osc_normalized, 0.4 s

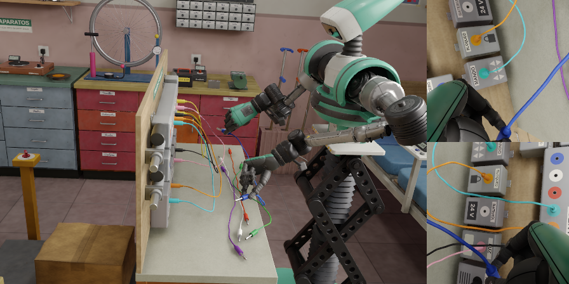R 413 -36 1057, 45 -50 -74, 71 70 -4, 1, tips 15 37 125, 16 61 126, 7 44 64, -10 43 57, -21 42 51. L 381 347 996, 42 63 -65, -73 66 17, 4, tips 14 -32 125, 16 -57 126, 7 -45 64, -10 -43 57, -22 -42 52. Base. Camera 561 1454 1590, -6 -93 -36, -100 4 6

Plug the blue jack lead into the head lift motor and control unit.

[0.052, 0.557, 0.195, -0.010, 0.016, 0.323, 1.00, 0.007, 0.051, -0.017, 0.004, -0.040, -0.019, 0.000, 0.007, -0.002, -0.006, 0.000, -0.007, 0.000, 0.000, 0.000, 0.063, 0.103, 0.183, 0.049, 0.060, -0.254, 1.00, 0.000, 0.000, 0.000, 0.000, 0.000, 0.000, 0.000, 0.000, 0.000, 0.000, 0.000, 0.000, 0.000, 0.000, 0.000, 0.000, 0.000, 0.000]
